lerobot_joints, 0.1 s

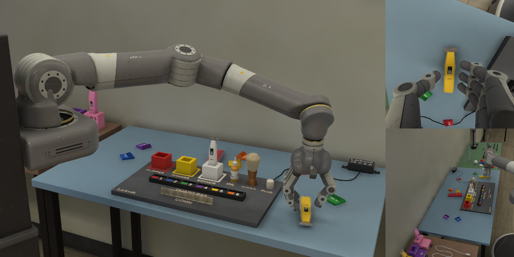R joints 4 88 -69 60 -72 -88 15, 676 -363 61, 7 6 -100, -62 79 0, 41, tips 0 -33 176, 30 31 178, 0 31 179, -30 31 178. Torso joints 864. Base. Camera -395 -1114 732, 61 72 -33, 77 -64 0
{"j1.pos": 4.1, "j2.pos": 88.5, "j3.pos": -68.9, "j4.pos": 59.6, "j5.pos": -71.6, "j6.pos": -87.6, "j7.pos": 14.7, "grip.pos": 27, "thumb_x.pos": 0.0, "thumb_y.pos": -33.3, "thumb_z.pos": 175.5, "index_x.pos": 30.3, "index_y.pos": 31.3, "index_z.pos": 177.9, "middle_x.pos": 0.0, "middle_y.pos": 31.4, "middle_z.pos": 178.6, "ring_x.pos": -30.3, "ring_y.pos": 31.4, "ring_z.pos": 178.1, "t1.pos": 864.3, "forward.pos": 0.0, "left.pos": 0.0, "turn_left.pos": 0.0}

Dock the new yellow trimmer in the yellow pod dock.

{"j1.pos": 4.2, "j2.pos": 88.8, "j3.pos": -68.7, "j4.pos": 59.6, "j5.pos": -71.5, "j6.pos": -87.3, "j7.pos": 14.5, "grip.pos": 27, "thumb_x.pos": 0.0, "thumb_y.pos": -33.2, "thumb_z.pos": 175.6, "index_x.pos": 30.3, "index_y.pos": 30.9, "index_z.pos": 177.9, "middle_x.pos": 0.0, "middle_y.pos": 31.4, "middle_z.pos": 178.5, "ring_x.pos": -30.3, "ring_y.pos": 31.0, "ring_z.pos": 178.0, "t1.pos": 864.1, "forward.pos": 0.0, "left.pos": 0.0, "turn_left.pos": 0.0}
